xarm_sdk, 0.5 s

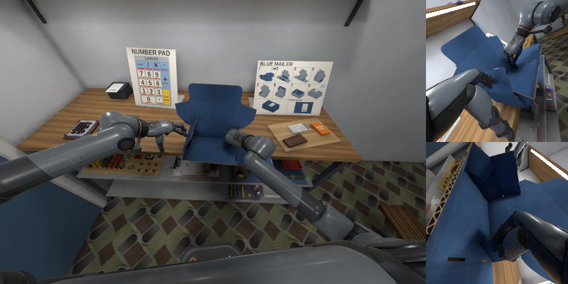R 571 -143 903, 55 -11 -83, 58 77 28, 0, tips 12 39 121, 24 51 125, 6 52 126, -14 43 56. L 535 120 978, 14 -19 -97, -52 82 -24, 96, tips 17 13 122, 29 -108 122, 6 -107 125, -13 -40 66. Base. Head -6 49. Camera 124 -7 1434, 65 -7 -76, -10 -100 0
right.set_servo_cartesian([571.2, -142.6, 903.5, 161.4, 29.1, 133.7])
right.set_gripper_position(0)
right.move_thumb(11.6, 39.2, 121.4)
right.move_index(23.9, 51.3, 124.6)
right.move_middle(5.6, 52.0, 125.8)
right.move_ring(-13.6, 43.0, 56.2)
left.set_servo_cartesian([534.7, 119.8, 978.3, -166.2, 0.9, -147.6])
left.set_gripper_position(850)
left.move_thumb(16.6, 12.9, 121.6)
left.move_index(29.3, -108.4, 122.5)
left.move_middle(5.6, -107.1, 124.6)
left.move_ring(-13.1, -40.2, 66.4)
base.move(0.0, 0.0, 0.0)
head.move(-5.7, 49.4)

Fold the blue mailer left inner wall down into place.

right.set_servo_cartesian([571.4, -143.8, 889.7, 162.4, 28.1, 134.1])
right.move_thumb(19.0, 63.8, 110.4)
right.move_index(22.8, 35.4, 117.0)
right.move_middle(5.6, 34.8, 115.7)
right.move_ring(-13.6, 43.1, 56.1)
left.set_servo_cartesian([505.9, 96.6, 958.3, -154.5, 1.6, -122.7])
left.move_thumb(17.0, 12.3, 121.8)
left.move_index(30.0, -112.6, 119.5)
left.move_middle(5.6, -106.4, 124.4)
left.move_ring(-13.1, -40.2, 66.0)
head.move(-5.9, 49.4)
